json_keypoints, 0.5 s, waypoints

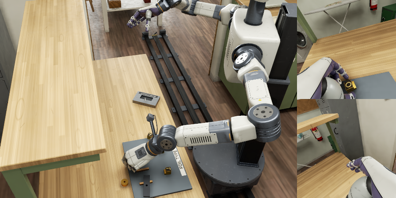R 584 -77 265, 33 70 -64, 88 -47 -6, 96, tips 15 -12 123, 21 106 124, 4 106 125, -13 107 122, -28 104 102. L 498 571 33, 20 -31 -93, -83 -55 0, 20, tips 15 -22 124, 15 -71 125, 6 -44 74, -10 -40 66, -22 -39 60. Base. Camera 326 1281 1004, 11 -74 -66, -99 -15 0
{"right": {"points": [544.7, -161.0, 341.9, 533.3, -50.2, 268.7, 635.4, -104.8, 262.0], "thumb": [14.9, -12.0, 123.1], "index": [21.1, 105.6, 124.2], "middle": [3.9, 106.3, 125.3], "ring": [-12.6, 106.7, 121.6], "little": [-28.1, 104.4, 102.2]}, "left": {"points": [473.1, 609.1, 144.4, 480.9, 560.5, 33.2, 514.1, 582.5, 33.0], "thumb": [14.9, -22.5, 124.2], "index": [15.4, -70.9, 125.1], "middle": [6.0, -43.7, 74.3], "ring": [-10.0, -39.9, 66.3], "little": [-21.6, -38.7, 59.8]}, "base": [0.0, 0.0, 0.000]}

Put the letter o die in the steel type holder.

{"right": {"points": [544.6, -161.0, 341.9, 533.2, -50.2, 268.8, 635.3, -104.8, 262.1]}, "left": {"points": [473.6, 609.4, 143.7, 486.0, 563.8, 32.5, 510.2, 579.8, 32.4], "thumb": [15.0, -30.1, 124.3], "index": [15.1, -63.1, 125.2], "middle": [6.0, -43.5, 73.9], "ring": [-10.1, -39.8, 65.9], "little": [-21.1, -38.5, 59.3]}, "base": [0.0, -0.2, 0.000]}
